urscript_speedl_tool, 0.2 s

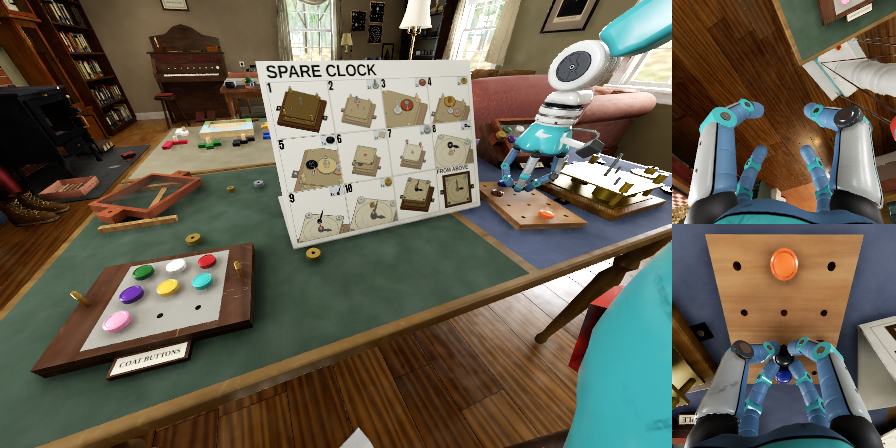R 409 229 449, 1 100 -1, -74 1 67, 18, tips 0 -15 123, 15 0 123, 0 16 123, -16 0 123. L -446 -66 -48, 0 100 0, 80 0 60, 61, tips 0 37 123, 37 0 123, 0 -37 123, -37 0 123. Base. Head -37 37. Camera 269, 0 60 80, 100 0 0

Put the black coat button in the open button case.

speedl(in_tool([0.071, -0.015, -0.170, 0.00, 0.00, -0.07]), a=5) # right
rq_move(249) # right
set_thumb([0.000, 0.005, -0.002]) # right
set_index([-0.007, 0.000, -0.004]) # right
set_middle([0.000, 0.000, 0.000]) # right
set_ring([0.000, 0.000, 0.000]) # right
speedl(in_tool([0.000, 0.000, 0.000, 0.00, 0.00, 0.00]), a=5) # left
rq_move(129) # left
set_thumb([0.000, 0.000, 0.000]) # left
set_index([0.000, 0.000, 0.000]) # left
set_middle([0.000, 0.000, 0.000]) # left
set_ring([0.000, 0.000, 0.000]) # left
set_base([0.000, 0.000, 0.00])
set_head([0.00, 0.00])
